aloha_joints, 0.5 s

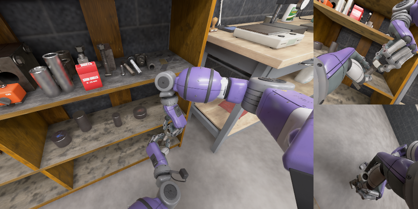R joints 93 60 -63 98 -87 105 18, 447 -289 629, 14 30 -94, -95 -21 -21, 18, tips 15 21 124, 16 64 126, 7 45 64, -10 42 56. L joints 61 -6 -85 71 -72 -56 162, 461 -266 584, 48 -81 -33, -86 -37 -35, 13, tips 16 -26 124, 25 -55 125, 6 -53 125, -11 -44 55. Torso joints 198. Head -36 42. Camera 215 -49 1083, 60 -44 -67, -59 -81 0
[1.070, -0.099, -1.489, 1.245, -1.253, -0.973, 2.826, 0.14, 0.016, -0.026, 0.124, 0.025, -0.055, 0.125, 0.006, -0.053, 0.125, -0.011, -0.044, 0.055, 1.616, 1.041, -1.099, 1.704, -1.523, 1.839, 0.306, 0.19, 0.015, 0.021, 0.124, 0.016, 0.064, 0.126, 0.007, 0.045, 0.064, -0.010, 0.042, 0.056, 0.198, -0.632, 0.735]

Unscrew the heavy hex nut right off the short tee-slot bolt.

[1.070, -0.097, -1.489, 1.251, -1.254, -0.973, 2.824, 0.00, 0.019, -0.055, 0.114, 0.020, -0.038, 0.118, 0.005, -0.043, 0.120, -0.011, -0.044, 0.055, 1.656, 1.156, -1.285, 2.154, -2.134, 1.736, -0.389, 0.03, 0.016, 0.033, 0.123, 0.017, 0.052, 0.122, 0.007, 0.045, 0.063, -0.010, 0.042, 0.056, 0.198, -0.631, 0.734]
